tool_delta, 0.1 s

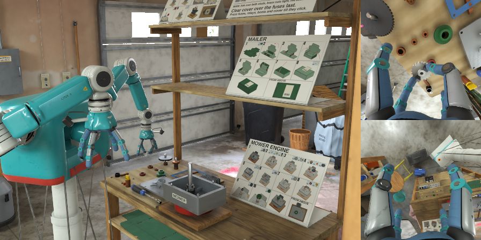R -221 307 981, 1 100 0, 32 -1 95, 126, tips 0 -73 123, 72 0 123, 0 72 123, -72 0 123. L -199 611 2011, 1 100 -1, 79 -2 -61, 32, tips 0 23 123, 75 0 122, 0 -22 122, -77 0 121. Base. Camera 751, 0 21 98, 100 2 0

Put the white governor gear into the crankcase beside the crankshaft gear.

R500500500i500500500r500500500 L502558488500500504485t500492497i500500500m500512495r501500500 B500500500
